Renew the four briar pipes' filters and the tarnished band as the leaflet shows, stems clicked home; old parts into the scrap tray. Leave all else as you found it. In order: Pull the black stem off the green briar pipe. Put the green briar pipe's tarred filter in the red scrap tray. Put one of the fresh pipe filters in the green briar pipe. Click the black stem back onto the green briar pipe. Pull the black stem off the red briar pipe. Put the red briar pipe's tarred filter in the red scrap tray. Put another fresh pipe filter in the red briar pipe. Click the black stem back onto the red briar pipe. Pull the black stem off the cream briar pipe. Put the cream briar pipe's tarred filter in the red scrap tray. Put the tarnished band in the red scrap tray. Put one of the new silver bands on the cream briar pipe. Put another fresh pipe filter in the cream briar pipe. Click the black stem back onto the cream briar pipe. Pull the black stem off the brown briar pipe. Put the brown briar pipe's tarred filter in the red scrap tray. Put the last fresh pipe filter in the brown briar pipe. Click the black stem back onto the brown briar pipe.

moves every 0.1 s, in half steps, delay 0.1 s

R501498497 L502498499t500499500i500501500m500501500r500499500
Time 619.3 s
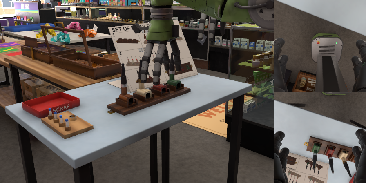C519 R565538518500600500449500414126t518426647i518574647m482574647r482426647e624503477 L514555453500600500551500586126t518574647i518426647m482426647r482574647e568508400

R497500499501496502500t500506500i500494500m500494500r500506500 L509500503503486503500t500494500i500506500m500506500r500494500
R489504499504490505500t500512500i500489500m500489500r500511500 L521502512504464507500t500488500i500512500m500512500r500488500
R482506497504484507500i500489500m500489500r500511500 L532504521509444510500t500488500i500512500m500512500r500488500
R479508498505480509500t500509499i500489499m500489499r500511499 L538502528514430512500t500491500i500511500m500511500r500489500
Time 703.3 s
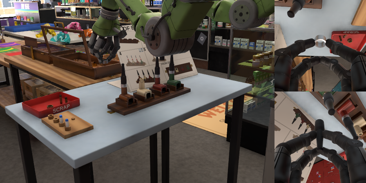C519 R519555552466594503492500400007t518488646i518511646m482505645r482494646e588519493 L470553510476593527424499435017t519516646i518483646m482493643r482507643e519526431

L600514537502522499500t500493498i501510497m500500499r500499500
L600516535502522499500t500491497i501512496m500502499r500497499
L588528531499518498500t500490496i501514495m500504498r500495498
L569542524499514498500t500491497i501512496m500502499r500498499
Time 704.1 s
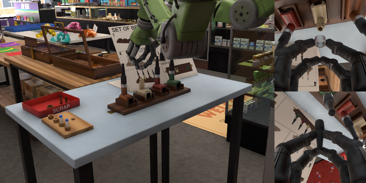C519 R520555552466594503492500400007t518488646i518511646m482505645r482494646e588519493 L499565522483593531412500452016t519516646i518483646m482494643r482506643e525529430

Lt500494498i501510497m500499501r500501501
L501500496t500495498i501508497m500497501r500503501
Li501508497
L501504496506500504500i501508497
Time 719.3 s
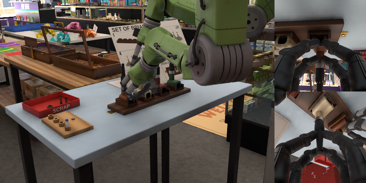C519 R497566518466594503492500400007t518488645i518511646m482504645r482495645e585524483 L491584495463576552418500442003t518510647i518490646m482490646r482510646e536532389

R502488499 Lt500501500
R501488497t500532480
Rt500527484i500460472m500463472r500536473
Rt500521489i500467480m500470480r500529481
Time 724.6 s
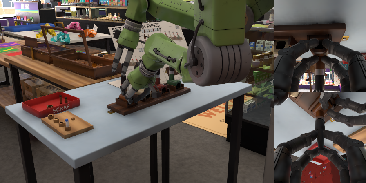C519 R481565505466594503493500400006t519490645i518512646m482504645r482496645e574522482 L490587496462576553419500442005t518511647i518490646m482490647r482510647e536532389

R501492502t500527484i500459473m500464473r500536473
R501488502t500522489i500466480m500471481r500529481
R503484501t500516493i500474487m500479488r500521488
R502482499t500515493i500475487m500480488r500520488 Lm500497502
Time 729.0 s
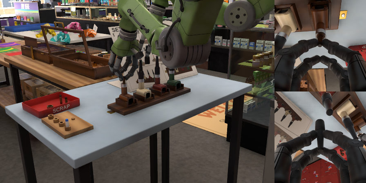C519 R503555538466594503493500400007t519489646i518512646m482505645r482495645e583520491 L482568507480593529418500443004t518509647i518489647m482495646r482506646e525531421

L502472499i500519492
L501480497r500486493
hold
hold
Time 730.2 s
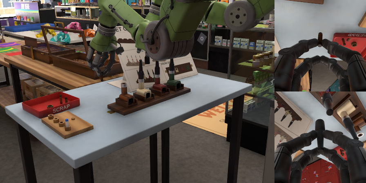C519 R503555538466594503493500400007t519489646i518512646m482505645r482495645e583520490 L456567513471592526433500426003t518509647i518489647m482495645r482506645e514527433

L395512519504472507500
L395512519504472507500
L395514519504472507500
L395512521504472507500
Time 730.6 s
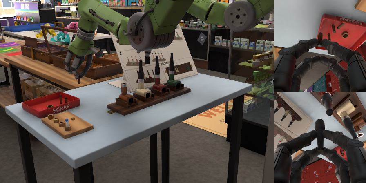C519 R504555538466594503493500400007t519489646i518512646m482505645r482495645e583520490 L433570517463590522449500414003t518509647i518489647m482495645r482506645e504522443

L399514520504472507500
L411528518504476505500
L431544514504482505500
L460556507501488504500
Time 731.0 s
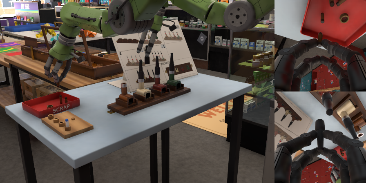C519 R503555538466594503493500400007t519489646i518512646m482505645r482495645e583520490 L414576521457589516464500407003t518509647i518489647m482495645r482506645e492512453

L485562500e478480522
Re501492502 L500556500e486488515
L504544499503500501500e489488512
L504520501e492484509
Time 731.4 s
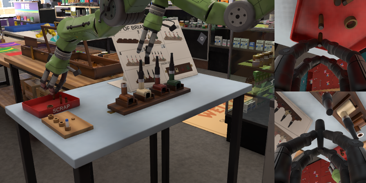C519 R503555538466594503493500400007t519489646i518512646m482505645r482495645e583519490 L412588522456588515467500406003t518509647i518489647m482495645r482506645e488508456

hold
hold
L503498497
hold
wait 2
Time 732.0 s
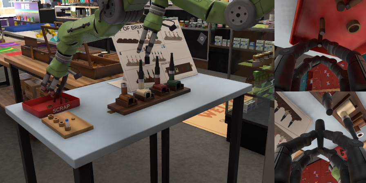C519 R503555538466594503493500400007t519489646i518512646m482505645r482495645e583519490 L412589522456588516467500406003t518509647i518489647m482495645r482506645e488508457

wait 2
L503498497t500494498i500510496m500507497r500493497
Lt500499500i500501500m500501500r500499500
Lt500501500i500499500m500499500r500501500
L503494497t500501500i500498500m500499500r500502500
L505476490t500502499i500498499m500498499r500502499
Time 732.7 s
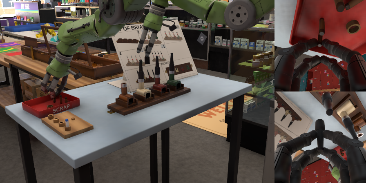C519 R503555538466594503493500400007t519489646i518512646m482505645r482495645e583519490 L412589521456588516467500406007t518510647i518487648m482493646r482508646e488508456

L510456478t500503499i500498499m500497499r500502499
L521450449497502499500t500508499i500493499m500490500r500509500
L532458423497504497500t500508500i500493500m500489501r500511501
L538476404498504494500m500490501
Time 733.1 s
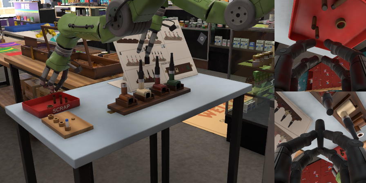C519 R503555538466594503493500400007t519489646i518512646m482505645r482495645e583519490 L416580512457589516465500406019t518517646i518482646m482486646r482514645e496519446

L541490399498504494500i500498500
L543502398496502495500
L541504399496502495500
L541504399496504495500
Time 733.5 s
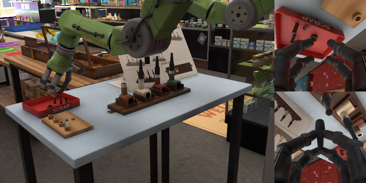C519 R503555537466594503493500400007t519489646i518512646m482505645r482495645e583519490 L424580492461590516463500407023t518520647i518480647m482480646r482519646e506528430

L541502399496504495500r500501500
L543502398496504495500
L541504399498502494500
L540504401498502494500
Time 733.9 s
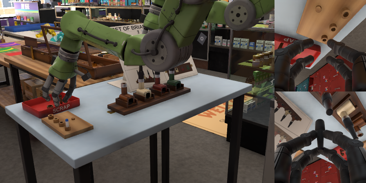C519 R503555537466594503493500400007t519489646i518512646m482505645r482495645e583519490 L433580469465592516460501408023t518520647i518480647m482480646r482520646e518533417

L538506408496502495500
L532506424497504497500
L523508446
L514506470497500499500
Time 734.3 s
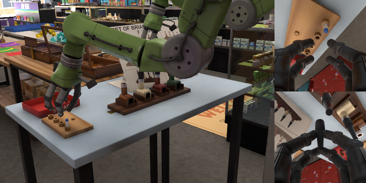C519 R503555537466594503493500400007t519489646i518512646m482505645r482495645e583519490 L439581456467593516458501409023t518520647i518480647m482480646r482520646e527534410

hold
hold
hold
hold
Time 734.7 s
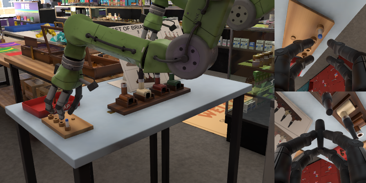C519 R503555538466594503493500400007t519489646i518512646m482505645r482495645e583519490 L439582454467593515459500409023t518520647i518480647m482480646r482520646e528534410

hold
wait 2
L501518502t500495500i500505500m500504500r500496500
L501534502
L502530499t500495500i500505500m500504500r500496500
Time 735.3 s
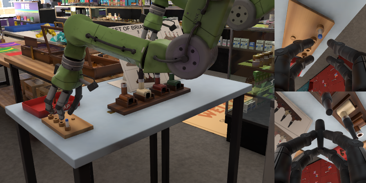C519 R503555538466594503493500400007t519489646i518512646m482505645r482495645e583519490 L439584455467593515459500409019t518517647i518482647m482482646r482519646e528534410

L504514499t500495500i500505500m500504500r500496500
Lt500495500i500505500m500504500r500496500
L502500499t500495500i500505500m500504500r500496500
Lt500495500i500505500m500504500r500496500
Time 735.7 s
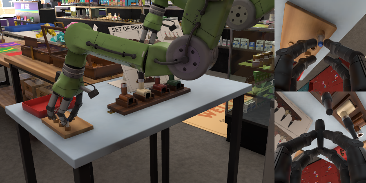C519 R503555538466594503493500400007t519489646i518512646m482505645r482495645e583519490 L439587455467593515459500409008t518511647i518488647m482486646r482514646e528534410

L502496499t500500499i500501500m500504500r500496500
L502482499t500500499i500500499m500504500r500496500
L502462499m500505500r500496500
L502436499m500505500r500496500
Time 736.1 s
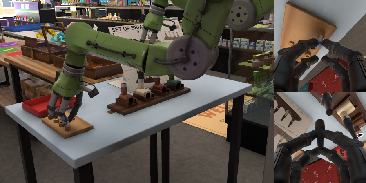C519 R503555538466594503493500400007t519489646i518512646m482505645r482495645e583519490 L439585455467593515459500409007t518511646i518488647m482491646r482510646e528534410

L506420504500502500500m500505500r500496500
L521422525500508500500i500502500m500501500r500499500
L540434546500514500500t500495498i500508497m500506497r500493497
L555458566499520498500t500491496i500514494m500512493r500487493
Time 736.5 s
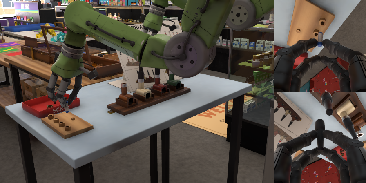C519 R503555537466594503493500400007t519489646i518512646m482505645r482495645e583519490 L442570458467593516456500410007t518511646i518488647m482493647r482508647e527532410

L563478578499524498500t500489495i500516493m500515492r500485492
L567492584499526498500
L569494583502526499500r500486493
L569492583502524499500t500489496m500514493
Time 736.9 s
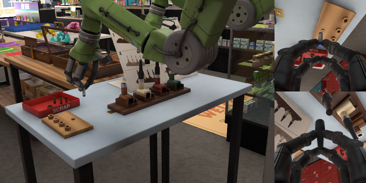C519 R503555538466594503493500400007t519489646i518512646m482505645r482495645e583519490 L455566474471593520441499419004t518510646i518490646m482495646r482506646e527532412

L569492583502524499500
L569492583502526499500
L569492583502526499500
L566492582501526497500
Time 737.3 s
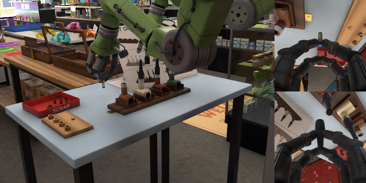C519 R503555538466594503493500400007t519489646i518512646m482505645r482495645e583519490 L469565491474593526428499430004t518509646i518490646m482495646r482506646e525531416

L562492577501524497500
L551496561502520499500
L536500541502514499500
L519502521
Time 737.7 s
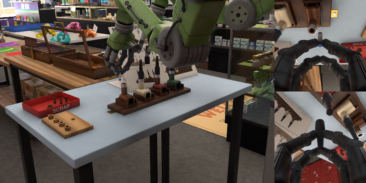C519 R503555538466594503493500400007t519489646i518512646m482505645r482495645e583519490 L480564506479593529419500442003t518509646i518490646m482495646r482506646e524530422

hold
hold
hold
hold
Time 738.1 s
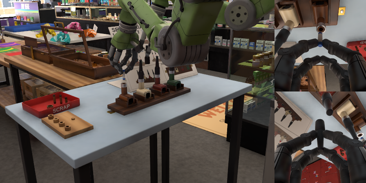C519 R504555538466594503493500400007t519489646i518512646m482505645r482495645e583519490 L482564508480593530418500443003t518509646i518490646m482495646r482506646e524530422

L501506497
L501514496
L501516496
L499512498
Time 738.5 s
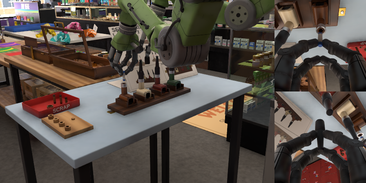C519 R504555538466594503493500400007t519489646i518512646m482505645r482495645e583519490 L482566507480593530418500443003t518509646i518490646m482495646r482506646e524531421

L499510498
L501508497
hold
hold
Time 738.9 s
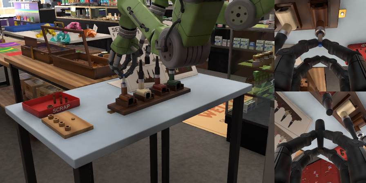C519 R504555538466594503493500400007t519489646i518512646m482505645r482495645e583519490 L482568507480593530418500443003t518509646i518490646m482495646r482506646e525531421

hold
L502512499t500495498i500508497m500507497r500493497
L502524499t500499500i500501500m500501500r500499500
L501518497t500501500i500499500m500499500r500501500
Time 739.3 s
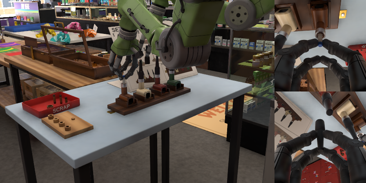C519 R504555538466594503493500400007t519489646i518512646m482505645r482495645e583519490 L482571507480593530418500443005t518510647i518489646m482494646r482507646e525532420

Lt500502500i500498500m500498500r500502500
Ri500475487 L501500497t500502499i500498499m500498499r500502499
R499498496 L501496497t500503500i500498500m500497500r500503500
R481498481 L504478494501500502500t500505500i500494500m500492500r500507500
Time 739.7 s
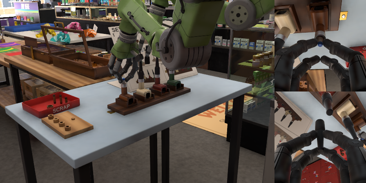C519 R503555537466594503493500400007t519489646i518512646m482505645r482495645e583519490 L482572507480593530418500443010t518512646i518487646m482492646r482509646e525532420

R461498464 L510460484503500503500i500496501m500492501r500507501
R441498446 L521464453508498506500i500498500
R427496431 L523480421511496509500m500496501r500504501
R422496422t500517491i500472484m500477486r500523486 L499488406509492508500m500498500
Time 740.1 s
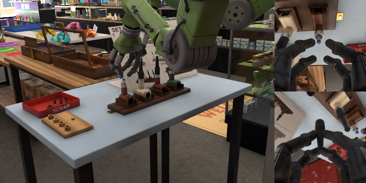C519 R492555528466594503493500400007t519489646i518512646m482505645r482495645e577518489 L485565499476591534418500442017t518517647i518483646m482485647r482515646e529532410

R430496420499502503500t500521489i500468480m500472482r500527482 L468490405506488504500
R450498417t500524487i500464477m500468478r500532478 L448490410503486503500m500499500
R472498421t500527484i500461473m500464474r500535474 L443490415503484501500
R491498433i500461474m500465475r500534475 L445488419501484502500
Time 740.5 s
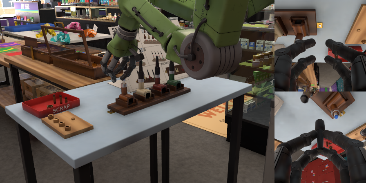C519 R481555511466594503492500400007t519489646i518512646m482505645r482495645e572518485 L476563480471589535424501435017t518517647i518483646m482483647r482517647e537531399

R501498451t500520490i500469482m500473483r500527483 L448490424501486504500
R504498473t500515493i500475487m500479488r500520488 L460492439499488504500
L474494458499492503500
Rm500479488 L488496481
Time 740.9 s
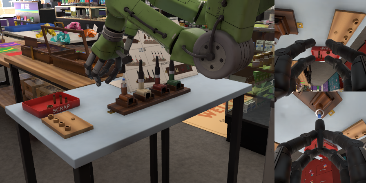C519 R480555504466594503492500400007t519489646i518512646m482505645r482495645e573519482 L467561467467588533429500429017t518517647i518483646m482483647r482517647e542531398

hold
L500500500
hold
hold
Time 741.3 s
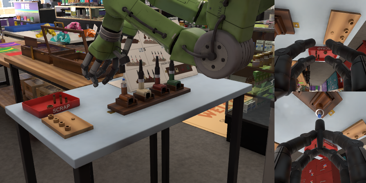C519 R480555505466594502492500400007t519489646i518512646m482505645r482495645e573519482 L466562467467588533430500429017t518517647i518483646m482483647r482517647e542531398

hold
R504498499
R506498498
R504498499
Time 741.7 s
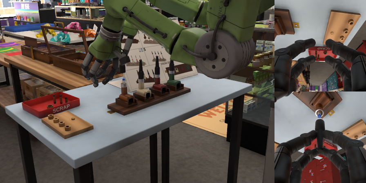C519 R481555505466594502492500400007t519489646i518512646m482505645r482495645e573519482 L466561467467588533430500429017t518517647i518483646m482483647r482517647e542531398

hold
hold
hold
R502516499
R502532499
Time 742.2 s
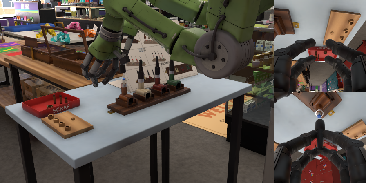C519 R481557505466594502492500400007t519489646i518512646m482505645r482495645e573519482 L466561467467588533430500429017t518517647i518483646m482483647r482517647e542531398

R502534499
R503526501
R502524499
R504528499
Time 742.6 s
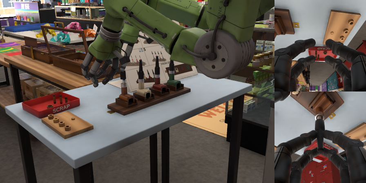C519 R480561505465594503492500400007t518489646i518512646m482505645r482495645e574520482 L466561467467588533430500429017t518517647i518483646m482483647r482517647e542531398

R506536498t500519490i500471483m500475484r500525484
R506544500t500522488i500466479m500470480r500530480
R501528502t500521487i500471481m500467476r500533477
R504528501t500524485i500469479m500463472r500537472
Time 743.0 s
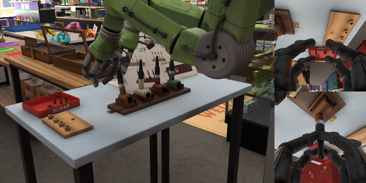C519 R480566505465594503492500400000t518493644i518503641m482505645r482495645e575522482 L466561467466588533430500429017t518517647i518483646m482483647r482517647e542531398

R504526499t500495503i500505506m500499502r500501502
R504522499
R502512499t500495502m500499501
R500500500i500506506
